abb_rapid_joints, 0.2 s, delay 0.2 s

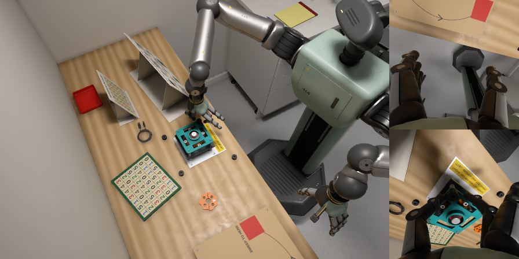R joints 125 55 -130 114 -72 17 21, 471 -314 124, -3 5 -100, -56 83 6, 37, tips 0 -28 145, 23 103 129, 0 26 147, -23 102 130. L joints 151 47 -132 120 -78 36 -118, 440 282 277, 0 0 -100, 0 -100 0, 126, tips 0 76 145, 23 -74 147, 0 -74 147, -23 -74 147. Torso joints 698. Base. Camera 887 263 1222, -29 -43 -86, -80 60 -4
T_ROB_R: MoveAbsJ [125.3,54.5,-129.7,113.9,-71.9,16.9,20.7], vmax, fine, tool0;
T_ROB_R: g_MoveTo 36.7;
T_ROB_R: Set_thumb [0.0,-28.2,145.0];
T_ROB_R: Set_index [23.0,102.6,129.2];
T_ROB_R: Set_middle [0.0,26.2,146.6];
T_ROB_R: Set_ring [-23.0,102.2,129.6];
T_ROB_L: MoveAbsJ [150.6,47.1,-132.1,120.0,-77.6,35.8,-118.0], vmax, fine, tool0;
T_ROB_L: g_MoveTo 126.1;
T_ROB_L: Set_thumb [0.0,75.7,144.9];
T_ROB_L: Set_index [23.0,-74.1,146.5];
T_ROB_L: Set_middle [0.0,-74.1,146.5];
T_ROB_L: Set_ring [-23.0,-74.1,146.5];
Set_torso [698.1];
Set_base [0.0,0.0,0.0];

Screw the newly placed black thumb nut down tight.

T_ROB_R: MoveAbsJ [128.6,50.2,-134.8,113.8,-70.0,18.7,-33.1], vmax, fine, tool0;
T_ROB_R: g_MoveTo 36.3;
T_ROB_R: Set_thumb [0.0,-27.8,145.0];
T_ROB_R: Set_index [23.0,103.1,128.8];
T_ROB_R: Set_middle [0.0,26.0,146.7];
T_ROB_R: Set_ring [-23.0,102.2,128.6];
T_ROB_L: MoveAbsJ [150.8,47.1,-132.1,119.9,-77.7,36.0,-118.2], vmax, fine, tool0;
Set_torso [696.6];
Set_base [0.1,0.0,0.0];
